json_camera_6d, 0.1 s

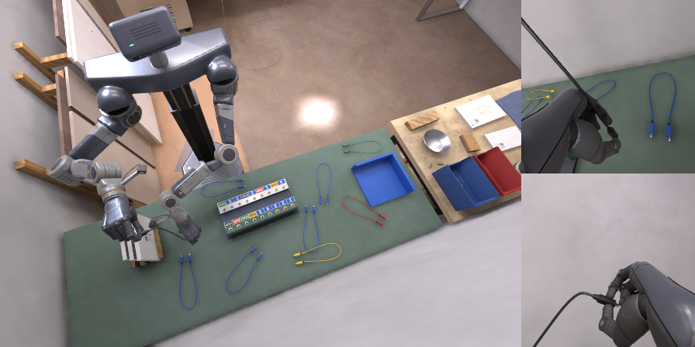R -341 188 677, 43 86 28, 25 19 -95, 1, tips 16 35 106, 20 56 106, 6 45 63, -10 43 56, -22 42 51. L -322 301 1080, -12 56 82, -73 -61 31, 13, tips 15 -27 124, 15 -67 125, 6 -44 75, -10 -40 66, -21 -39 60. Base. Camera 2131, 1 -35 -94
{"right": {"position": [-0.341, 0.188, 0.677], "rotation": [0.867, -0.481, 0.129, 0.247, 0.189, -0.950], "gripper": 0.001, "thumb": [0.016, 0.035, 0.106], "index": [0.020, 0.056, 0.106], "middle": [0.006, 0.045, 0.063], "ring": [-0.010, 0.043, 0.056], "little": [-0.022, 0.042, 0.051]}, "left": {"position": [-0.322, 0.301, 1.080], "rotation": [-0.673, 0.557, -0.486, -0.729, -0.610, 0.311], "gripper": 0.013, "thumb": [0.015, -0.027, 0.124], "index": [0.015, -0.067, 0.125], "middle": [0.006, -0.044, 0.075], "ring": [-0.010, -0.040, 0.066], "little": [-0.021, -0.039, 0.060]}, "base": [0.000, 0.000, 0.000]}

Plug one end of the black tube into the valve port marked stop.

{"right": {"position": [-0.340, 0.187, 0.677], "rotation": [0.867, -0.481, 0.131, 0.248, 0.188, -0.950], "gripper": 0.000, "thumb": [0.020, 0.049, 0.099], "index": [0.021, 0.043, 0.098], "middle": [0.006, 0.044, 0.063], "ring": [-0.011, 0.043, 0.056], "little": [-0.022, 0.042, 0.051]}, "left": {"position": [-0.321, 0.301, 1.080], "rotation": [-0.673, 0.557, -0.487, -0.729, -0.609, 0.312], "gripper": 0.014, "thumb": [0.015, -0.027, 0.124], "index": [0.015, -0.067, 0.125], "middle": [0.006, -0.043, 0.075], "ring": [-0.010, -0.040, 0.065], "little": [-0.021, -0.039, 0.060]}, "base": [0.000, 0.000, 0.000]}
